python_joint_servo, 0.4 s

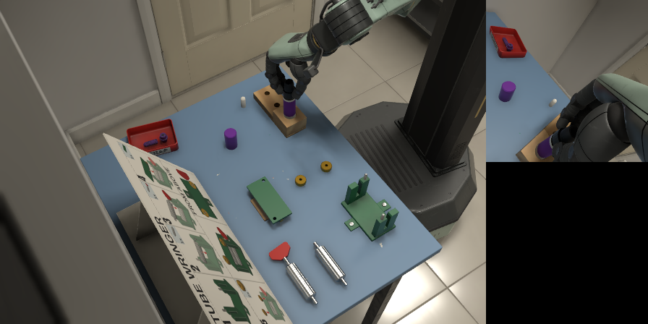R joints -30 12 99 -35 -108 80, 544 143 127, -1 6 -100, 47 -88 -6, 19, tips 20 35 148, 30 72 149, 8 73 149, -13 51 68. Torso joints 832. Base. Camera 900 868 1036, -17 -53 -83, -93 37 -4
arm.servo_j([-0.525, 0.205, 1.735, -0.618, -1.880, 1.400])
arm.gripper.move(0.019)
arm.move_thumb(0.020, 0.035, 0.148)
arm.move_index(0.030, 0.072, 0.149)
arm.move_middle(0.008, 0.073, 0.149)
arm.move_ring(-0.013, 0.051, 0.068)
torso.move(0.832)
base.move(0.000, 0.000, 0.000)

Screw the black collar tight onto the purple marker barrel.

arm.servo_j([-0.546, 0.117, 1.832, -0.618, -1.699, 1.110])
arm.gripper.move(0.004)
arm.move_thumb(0.021, 0.057, 0.141)
arm.move_index(0.029, 0.062, 0.146)
arm.move_middle(0.008, 0.065, 0.145)
arm.move_ring(-0.013, 0.050, 0.068)
